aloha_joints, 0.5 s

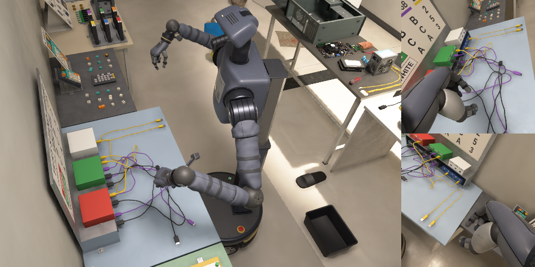R joints -23 53 41 121 87 -84 -13, 366 -397 289, -7 18 -98, 90 43 1, 12, tips 15 27 125, 15 66 126, 6 43 74, -10 40 66, -21 39 59. L joints -10 43 28 123 80 -94 -22, 364 343 252, -11 -12 -99, -76 64 1, 15, tips 15 -25 124, 15 -68 126, 7 -44 74, -10 -41 66, -21 -39 60. Torso joints 820. Base. Camera 391 1131 1423, -12 -66 -74, -99 12 5
[-0.169, 0.751, 0.495, 2.154, 1.388, -1.648, -0.387, 0.16, 0.015, -0.025, 0.124, 0.015, -0.068, 0.126, 0.007, -0.044, 0.074, -0.010, -0.041, 0.066, -0.021, -0.039, 0.060, -0.397, 0.932, 0.720, 2.121, 1.511, -1.460, -0.220, 0.13, 0.015, 0.027, 0.125, 0.015, 0.066, 0.126, 0.006, 0.043, 0.074, -0.010, 0.040, 0.066, -0.021, 0.039, 0.059, 0.820, 0.000, 0.000, 0.000]

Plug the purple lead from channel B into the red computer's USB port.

[-0.040, 0.647, -0.026, 2.119, 1.259, -1.581, -0.746, 0.16, 0.015, -0.025, 0.124, 0.015, -0.067, 0.126, 0.007, -0.044, 0.074, -0.010, -0.041, 0.066, -0.021, -0.039, 0.060, -0.398, 0.931, 0.720, 2.120, 1.511, -1.460, -0.221, 0.13, 0.015, 0.027, 0.125, 0.014, 0.067, 0.126, 0.006, 0.044, 0.074, -0.010, 0.040, 0.066, -0.021, 0.039, 0.059, 0.820, 0.000, 0.000, -0.001]
